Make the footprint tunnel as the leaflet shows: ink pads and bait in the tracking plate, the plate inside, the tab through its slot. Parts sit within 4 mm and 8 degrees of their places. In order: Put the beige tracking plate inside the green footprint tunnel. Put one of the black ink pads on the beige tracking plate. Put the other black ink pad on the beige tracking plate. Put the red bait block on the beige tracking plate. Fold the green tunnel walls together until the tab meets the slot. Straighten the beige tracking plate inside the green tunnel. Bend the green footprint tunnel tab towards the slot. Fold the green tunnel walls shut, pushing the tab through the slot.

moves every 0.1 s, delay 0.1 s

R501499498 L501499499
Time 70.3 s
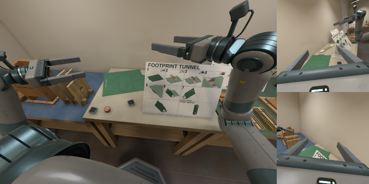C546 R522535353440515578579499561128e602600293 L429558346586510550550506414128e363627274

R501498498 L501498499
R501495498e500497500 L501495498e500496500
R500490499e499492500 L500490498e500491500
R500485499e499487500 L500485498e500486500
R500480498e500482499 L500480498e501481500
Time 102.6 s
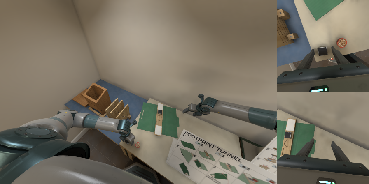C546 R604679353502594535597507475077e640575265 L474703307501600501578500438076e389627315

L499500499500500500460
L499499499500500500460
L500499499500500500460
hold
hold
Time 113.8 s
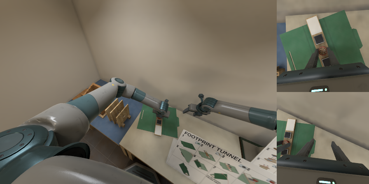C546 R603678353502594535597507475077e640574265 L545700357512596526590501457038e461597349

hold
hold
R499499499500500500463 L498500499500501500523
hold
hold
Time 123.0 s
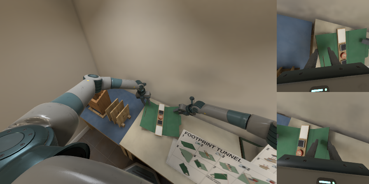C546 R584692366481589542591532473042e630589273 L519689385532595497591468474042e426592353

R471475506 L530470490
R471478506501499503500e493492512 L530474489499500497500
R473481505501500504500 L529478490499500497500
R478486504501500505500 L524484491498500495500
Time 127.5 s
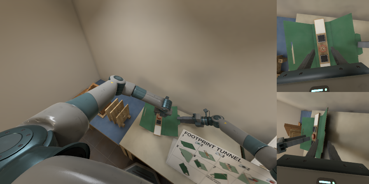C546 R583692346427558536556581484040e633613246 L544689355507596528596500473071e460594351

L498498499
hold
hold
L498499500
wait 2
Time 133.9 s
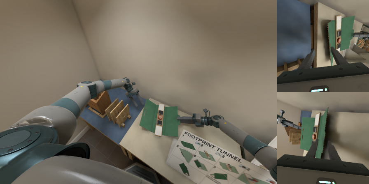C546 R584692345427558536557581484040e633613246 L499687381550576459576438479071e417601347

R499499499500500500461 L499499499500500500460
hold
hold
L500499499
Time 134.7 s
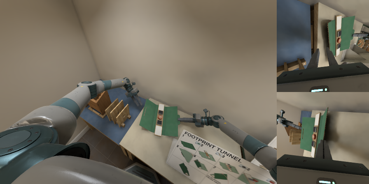C546 R583692345427558536556581484002e633613246 L499687382550576459576439479031e417601347

R500501499495499484500
R500500499494499480500
R499499499493499479500
R499499499493499478500e506461530
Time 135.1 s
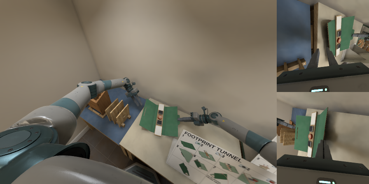C546 R583693346441574532572567479002e638603250 L499687382550576459576439478031e417601347

R499499499493499478500
R500500499493499478500
R500500499493499478500
R499500499493499478500
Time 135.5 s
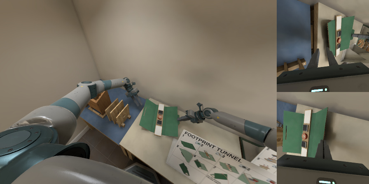C546 R583693346461588526586545475002e638590260 L499687382550576459576439478031e417601347

R499500498493500478500
R499500499493500479500e479481539
R499500499493500479500
R499500499493500479500
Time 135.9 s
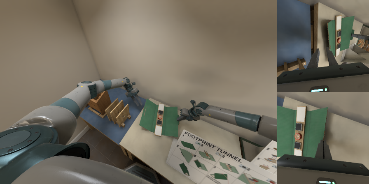C546 R583693345482596521593523473002e635585268 L499687381550576459576439478031e417601347

R499500499494500482500
hold
R500500498497500495500
hold
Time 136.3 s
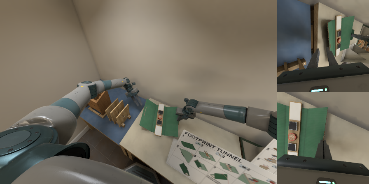C546 R584693346500599515596504472002e628581278 L500687381550576459576438479031e417601347

hold
R500499498
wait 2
R500500498 L500498498
R500500497 L501498498
hold
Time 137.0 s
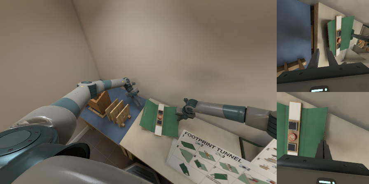C546 R583693346501599515596503472002e628581279 L500687381550576459576439479031e417601347

hold
hold
R500500498499500500528
hold
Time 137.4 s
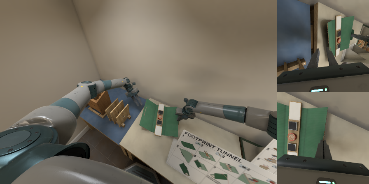C546 R583693345501599515596503472003e628581279 L500687381550576459576439479031e417601347

hold
hold
R501496499
R503486498501500503500
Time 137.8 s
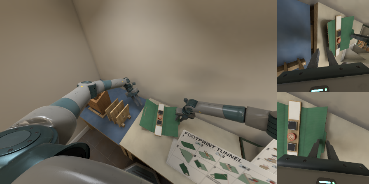C546 R583693345501599514596503472030e628581279 L500687381550576459576439479031e417601347

R507477498503500508500
R513480501506500514500
R518490503508501518500
R519501505509501520500
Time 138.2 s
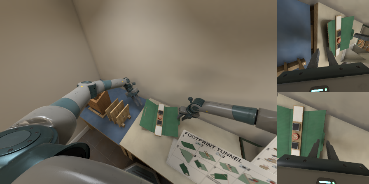C546 R586688345491598518595514473030e633579274 L500687381550576459576438479031e417601347

R518506508509501521500
R515510509509501522500
R513512511510502522500
R510515511510502521500
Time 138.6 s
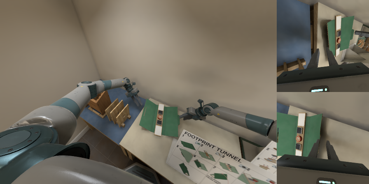C546 R592691349465589529587543474030e640588259 L500687381550576459576439479031e417601347

R509515509510502519500
R505511506507501513500
hold
R500500501
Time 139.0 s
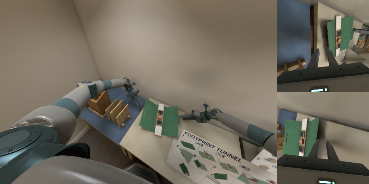C546 R595695352451579537577559477030e638599253 L500687381550576459576439478031e417601347

hold
hold
hold
R499499499500500500470 L509507496500500500470
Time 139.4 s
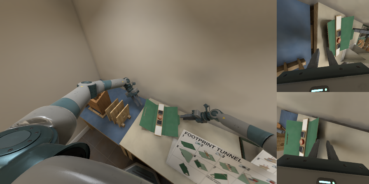C546 R595695352451579537577559477030e638600253 L500687381550576459576439479031e417601347

R498500500 L518515492500501500500
R492505504 L525522488
R485510510501500500500 L526523487
R479513514 L525524485
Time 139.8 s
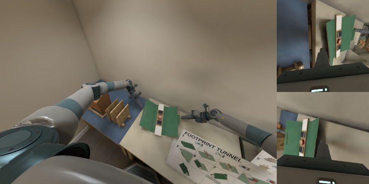C546 R593697353450578537577560478000e636601255 L507693379550576459576438478000e424605347

R478511515 L522522484
R480501511 L519508487
R484489506501500501500 L516492491500500499500
R485477503501500503500 L518477493500500498500
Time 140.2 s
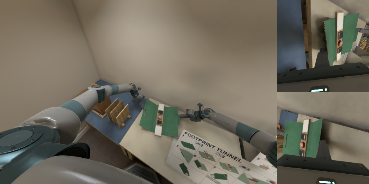C546 R586698358450578538577560478000e633603259 L514698374550576458576438478000e428608345

R482471503501500505500e504489504 L522471492499500496500
R478470505502500506500 L524472492499500494500
R474473506502500507500 L523478492498500493500
R471478507502500508500 L520484493498500493500
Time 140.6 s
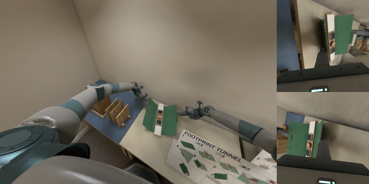C546 R580689359446574539573565479000e634599259 L521689372554573458572434479000e427606347

R470482508503500510500 L519488493498500493500
R469487508503500510500 L520491493498500492500
R469491507503500511500 L523493492497500492500
R468494507503500511500 L525494491497500491500
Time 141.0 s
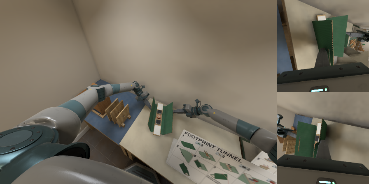C546 R570684362438567541566573481000e632603260 L528686370560567456567428481000e430608346

R468498507503500510500 L524495491498500491500
R468502507503500508500 L521498492498500492500
R469505507 L518499493498500493500
R473507506 L512500494
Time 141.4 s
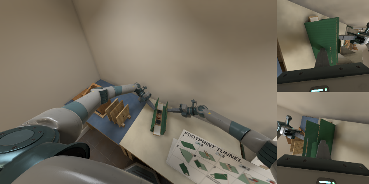C546 R560684365432559543558580483000e627609261 L535685368565560454560422483000e434611344

R479508504 L508500496499500497500
R487507502
R493505500
hold
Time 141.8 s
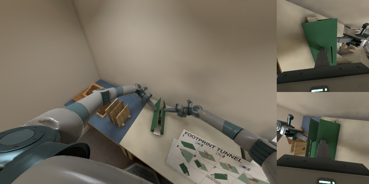C546 R555686367431558544557580484000e625611263 L537686368567558454558420484000e436612343

hold
hold
R498503498 L499499498
R496504499 L498501498
R494504499 L497502499
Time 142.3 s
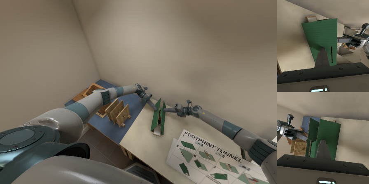C546 R555686367431558544557580484000e624611263 L537686368567558454558420484000e435612343

R494505500 L498502499
R494504500 L498502499
R495504500
R496503499 L499501498
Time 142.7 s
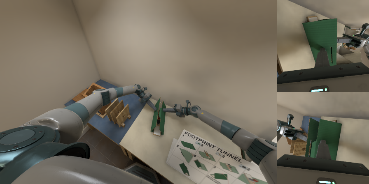C546 R553687368431558544557580484000e623612264 L536687368567558454558420484000e436613343

hold
hold
hold
R501500498 L501500498
L503500497
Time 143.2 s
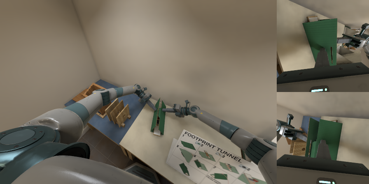C546 R552687368431558544558580484000e623612265 L536687368567558454558420484000e435613343

L504500497
R501500498 L505501497
L506501497
L506501497
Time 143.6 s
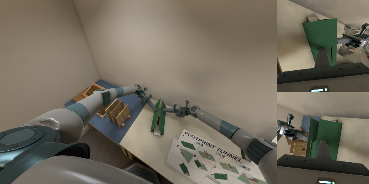C546 R553687368431558544558580484000e623612264 L537687368567558454558420484000e437613343

L507502496
L507502496
L508502496
L508502496
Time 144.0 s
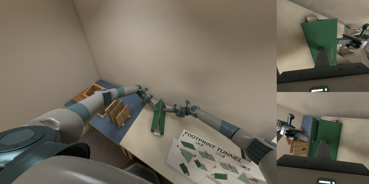C546 R553687368431558544558580484000e623612264 L539688367567558454558420484000e438614343

L507502496
L506502496
hold
L503501497
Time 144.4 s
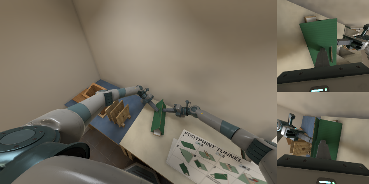C546 R553687367431558544558580484000e623612264 L541689366567558454558420484000e440614342

hold
hold
R505495495 L496495502
R512489491 L489489507
R518484487 L482484511
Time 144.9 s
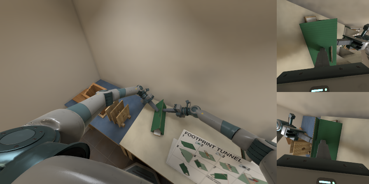C546 R554686366432559544558580483000e625611263 L540687367567558453558420484000e439613343

R518482487 L480483511
R512487490 L485488507
R506492495
hold
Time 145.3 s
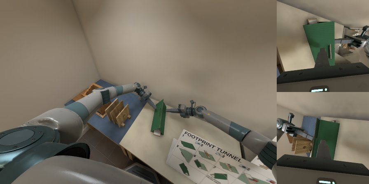C546 R559682363432559544558580484000e630608260 L535683371567558454558420483000e435611345

hold
hold
hold
R507495495500501496540 L492493500503499503540
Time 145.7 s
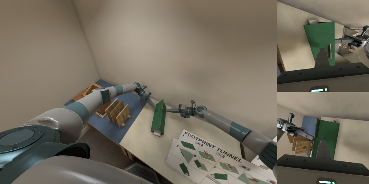C546 R559682363432558544558580484000e629607259 L535683371567558453558420484000e435611344

R514490492500502491540 L485489501505498507540
R523485488500504486540 L476483503508497511540e466471512
R526482486500505483536 L472480503509496514531e465464514
R529481485501505482500 L469479503510496515500
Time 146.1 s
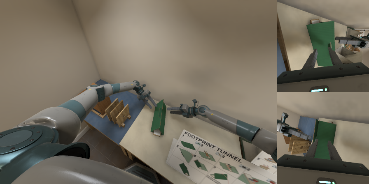C546 R566678360442567546567571481070e637595259 L528679372561569461567429480070e424603348

R530480484501504482500 L469479503510496515500
R529480483500504482500 L469479503510496515500
R530480483500505482500 L469478504510496515500
R527482485500505483500 L472479503509497514500
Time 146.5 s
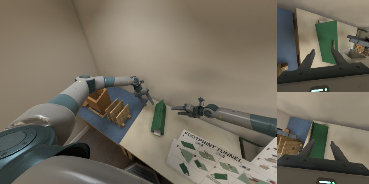C546 R576671355460577549580556478070e643576259 L518672373549583473579444475070e414590351

R525484488500505485500 L475482503508497512500
R517488492500503490500 L483487502505498509500
R509493496
hold
